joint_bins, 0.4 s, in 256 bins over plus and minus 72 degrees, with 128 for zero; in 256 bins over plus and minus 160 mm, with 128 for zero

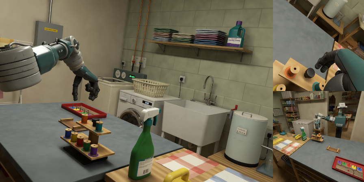R joints 133 74 -114 118 81 -74 47, 497 -279 254, 1 0 -100, 100 -5 1, 60, tips 14 9 124, 24 84 125, 7 85 125, -10 40 65, -22 40 56. Torso joints 675. Base. Camera -58 -1075 454, 73 67 -15, 68 -72 15

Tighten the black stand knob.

129 128 129 129 129 127 128 160 129 128 128 128 128 128 128 128 128 128 127 129 128 128 130 128 128 128 128
